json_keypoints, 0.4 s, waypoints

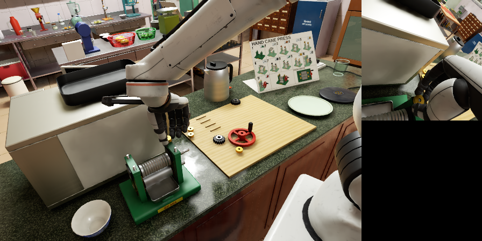R 559 49 187, -2 -1 -100, 57 -82 0, 17, tips 21 46 176, 31 85 178, 5 83 178, -18 80 173, -39 83 156. Base. Camera 124 412 626, 58 -59 -56, -75 -66 -9
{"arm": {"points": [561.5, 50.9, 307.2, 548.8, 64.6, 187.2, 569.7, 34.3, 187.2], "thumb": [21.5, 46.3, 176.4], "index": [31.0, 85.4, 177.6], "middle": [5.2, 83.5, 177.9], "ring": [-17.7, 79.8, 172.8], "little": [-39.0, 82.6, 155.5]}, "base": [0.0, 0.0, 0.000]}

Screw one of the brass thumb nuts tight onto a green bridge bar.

{"arm": {"points": [563.5, 49.6, 307.3, 557.8, 58.0, 187.2, 564.3, 37.9, 187.4], "thumb": [25.7, 85.3, 160.3], "index": [29.1, 64.6, 169.8], "middle": [6.0, 72.7, 173.5], "ring": [-17.7, 79.7, 172.8], "little": [-39.0, 82.5, 155.5]}, "base": [0.0, -0.2, 0.000]}
